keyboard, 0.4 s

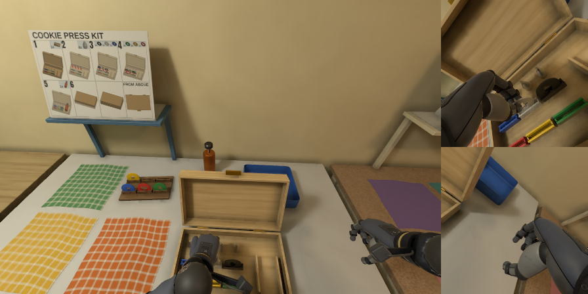R 379 537 236, 0 100 -1, 3 1 100, 27, tips 15 18 124, 15 76 125, 6 44 75, -10 40 66, -22 39 59. L -29 620 243, -4 99 9, -16 9 -98, 0, tips 15 -41 125, 23 -54 125, 5 -53 126, -10 -43 56, -22 -42 51. Base. Head 1 38. Camera 689, 0 62 79, 100 0 0

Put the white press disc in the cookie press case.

R> x1 L> f8
